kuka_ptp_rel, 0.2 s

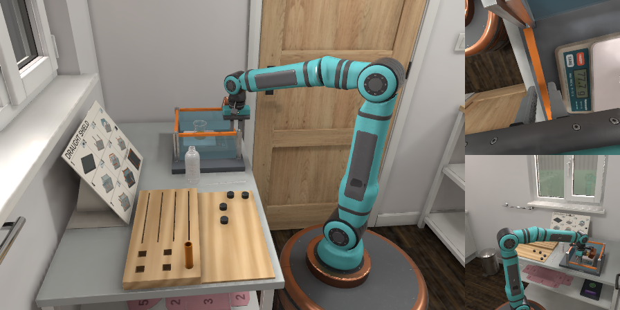R joints 16 -5 113 0 72 48, 572 -151 885, 0 0 -100, 90 43 0, 20. Base. Camera 154 1159 1572, 27 -82 -50, -95 -33 2

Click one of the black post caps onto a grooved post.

PTP_REL {A1 -2.11, A2 -1.70, A3 -2.05, A4 0.02, A5 3.82, A6 2.11}
GRIP(23.0)
